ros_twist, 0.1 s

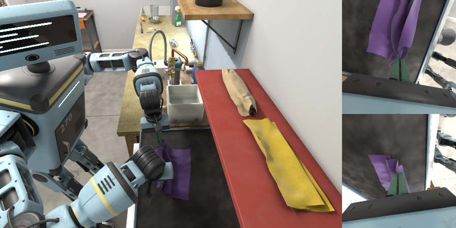R 519 -231 90, 8 30 -95, -99 -10 -11, 2. L 492 -55 95, 15 -12 -98, -98 -16 -13, 2. Base. Camera 590 -599 746, -6 74 -67, 100 9 0

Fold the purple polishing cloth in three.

right_twist: {linear: {x: 0.007, y: -0.009, z: 0.059}, angular: {x: -0.03, y: -0.14, z: 0.07}}
right_gripper: {position: 0.002}
left_twist: {linear: {x: 0.002, y: 0.027, z: 0.054}, angular: {x: 0.02, y: -0.06, z: -0.02}}
left_gripper: {position: 0.002}
cmd_vel: {linear: {x: 0.000, y: 0.000}, angular: {z: 0.00}}
